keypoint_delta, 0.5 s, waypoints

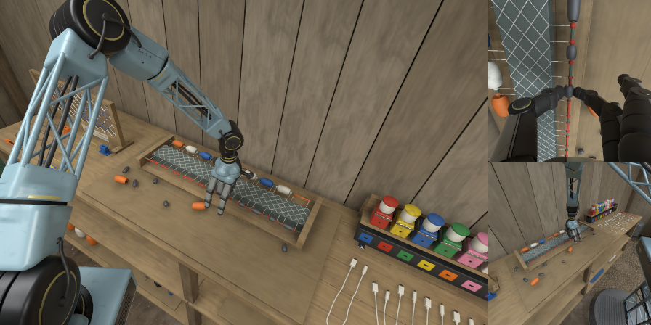R -9 778 729, 1 100 3, -50 3 -87, 13, tips 0 -21 175, 30 95 176, 0 16 177, -30 94 176. Base. Camera 878, 5 65 76, 100 -7 0

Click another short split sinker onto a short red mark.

R502527497493500490505499512t500534481i500501499m500451468r500502499 B500500500
